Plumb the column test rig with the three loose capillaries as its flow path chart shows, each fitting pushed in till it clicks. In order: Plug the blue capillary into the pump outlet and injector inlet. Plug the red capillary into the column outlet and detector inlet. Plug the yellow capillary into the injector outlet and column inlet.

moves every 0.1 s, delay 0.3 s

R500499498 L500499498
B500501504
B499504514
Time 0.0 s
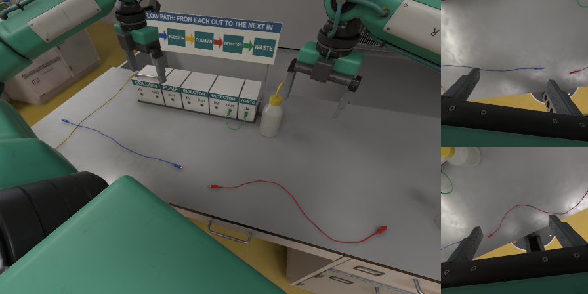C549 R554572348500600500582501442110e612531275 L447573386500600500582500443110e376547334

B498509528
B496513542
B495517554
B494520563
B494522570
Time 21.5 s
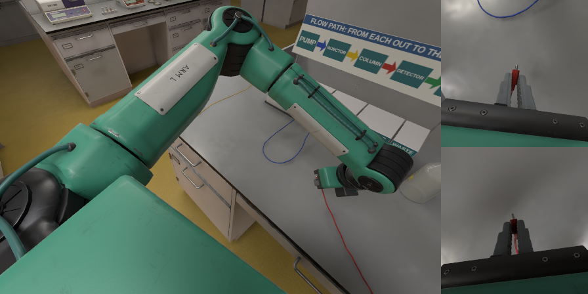C549 R643623249541591510523500403010e644554156 L572623328497591542600501507010e503537353

R480498552500495500500 L494498542500510500500e473499512
R480499552500494500500 L492499541500510500500
R481499552501494500500 L492499541501510499500
R481498551501494500500 L492499540501510499500
R481498550500494500500 L491499540500511500500
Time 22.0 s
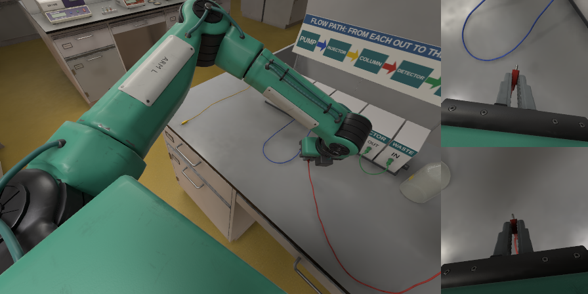C549 R632623280540591514534500406010e653548197 L570623353505591542599500487010e485536362

R480499552500495500500 L491499541500511500500e476502507
R480499553501495500500 L490499541500511500500e477502506
R481499552501495500500 L490498540500511500500e479503505
R483498550500495500500 L490499539500511499500
R483498551500495500500 L490498539501511499500
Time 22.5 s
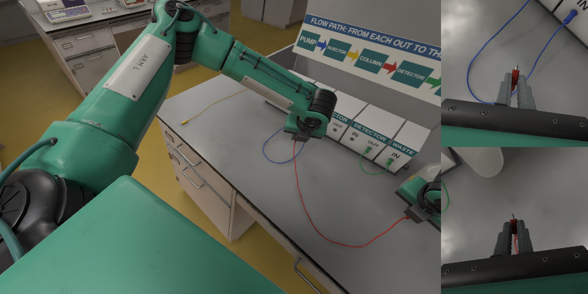C549 R623623305538591517542500409010e651547220 L566623373513591541595500470010e474537365

R482498552501495500500e478500545 L489499539500511500500
R482498552501496500500 L490499539500512500500
R484498552501496500500 L492499539500512500500
R486500552501495500500 L498502537501512500500e499512502
R490502550501494500500 L505506533501512500500e507514501
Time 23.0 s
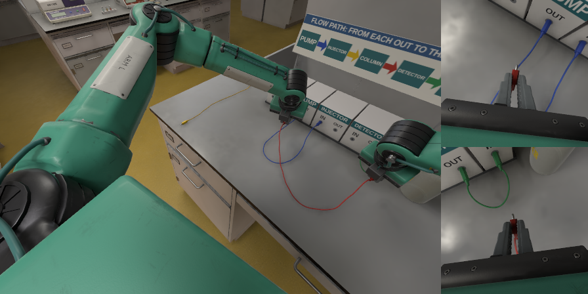C549 R613623333536591521550500414010e641547245 L561622394521591537587500450010e462539367

R501507545501491500500 L512508527501512499500e515517501
R511511538501489500500 L515509520500510499500
R515510525501491500500 L513507512501507500500
R514507514501493500500 L509504506501504500500
R508503505 L505501502
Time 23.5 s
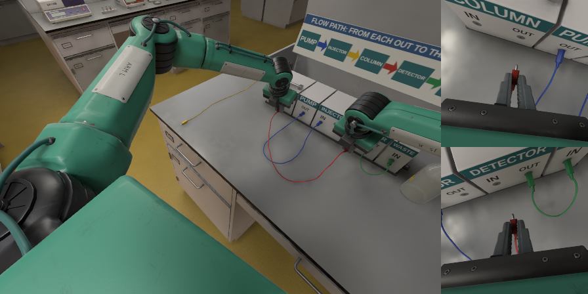C549 R608624360533591525559500419010e628551264 L562625413529590531574500432010e462546368

R503500500 L501499500500501500500
R501499499500500499500
hold
L500499498
hold
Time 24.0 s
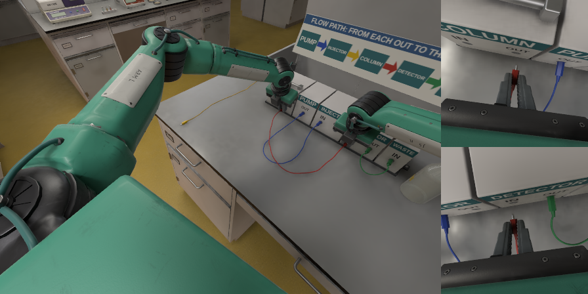C549 R613628369531591529567501426010e626555267 L566628418531590529568500427010e466550368

R500498498 L501498497
R501498497 L501498497
hold
hold
hold
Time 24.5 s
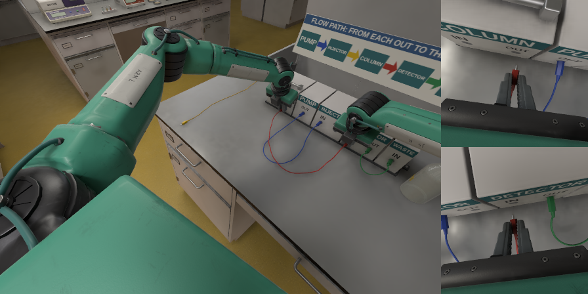C549 R613628369531591528567500426010e626554267 L566628417531590529568500427010e466550368

R503501501 L501499504
R507502503 L503499508
R508501504 L505499509
R506499504 L505499507
R506499504 L505498506
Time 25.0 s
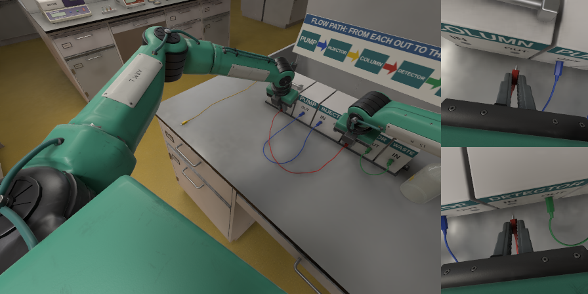C549 R614628369531591528567500426010e626555267 L567628418531590529568500427010e466550368

R506499505 L505498505
R507499506501500499500 L508499505501500499500
R510499508502500498500 L510499508502500498500
R512500510503500498500 L512499510503500498500
R512500511 L513499511503500497500
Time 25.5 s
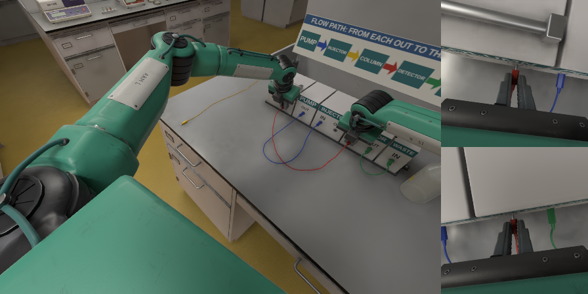C549 R618629372531591528567500426010e625556269 L569628422531591529568500427010e472553367

R511500510 L511499509
hold
L511499509
hold
R510500509 L510499508
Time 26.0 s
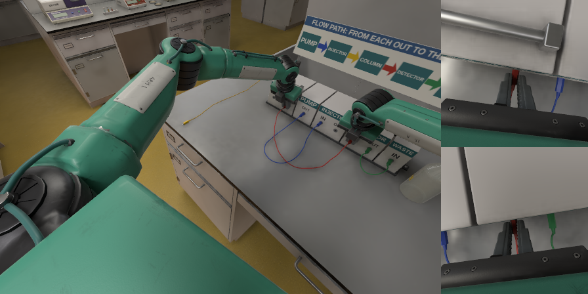C548 R620629374532591528567499426010e625557272 L572628425531590529568500427010e476556368

R505500505502500499500e500500501 L506499504502499498500e501495500
R501500501501500500518 L502499500500499499518e497493500
R500499500 L501499500
R499500498 L502499500501500499500
L499497498
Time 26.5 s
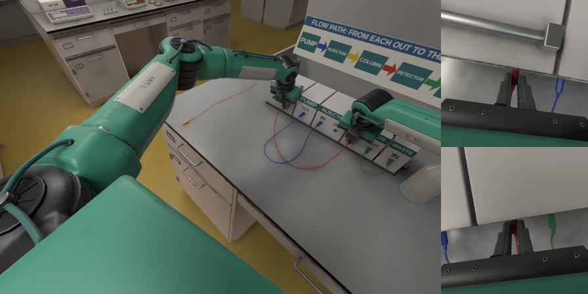C548 R620629374532591527567499426012e625557271 L571628424531591529568500427010e475553368

R500499499501500500500
R498495498 L497493497
R495488495 L495487495
R490478490500501500500 L490478492
R485472484500503500500 L483472491
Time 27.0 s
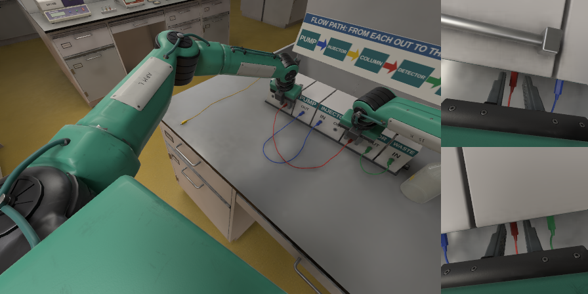C549 R619628372531591528567500426028e625555268 L570627423531590529568500427028e472551367

R476475477500507500500 L472473495
R469481471500512500500 L461479500e466487503
R465488468500515500500 L455486504e462492502
R465492467500516500500 L454490505e461495500
R467495469499515500500 L458494505
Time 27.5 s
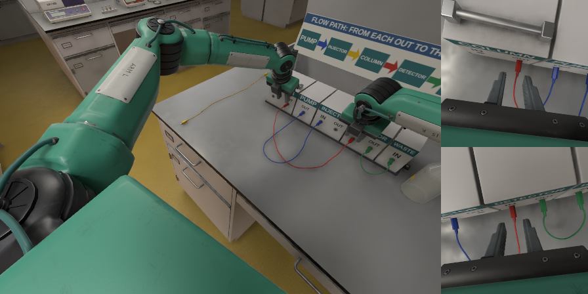C549 R610617365533591526561500421028e627547265 L561616421532590530568500427028e457543368

R471495472499514500500 L464493504
R480496480500510500500 L474495502
R487498487500506500500 L483496502
R494499493500503500500 L493497500
hold
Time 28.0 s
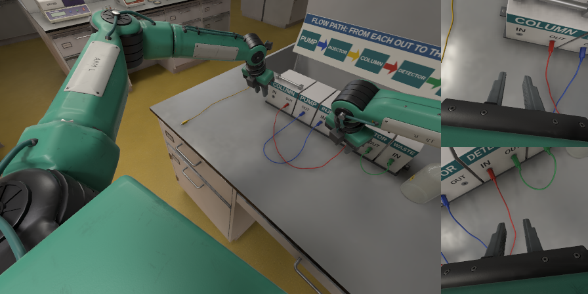C549 R593614350539591516538500408028e626544266 L539612424532590529568500427028e439542367

R501499498
hold
hold
hold
L500499499
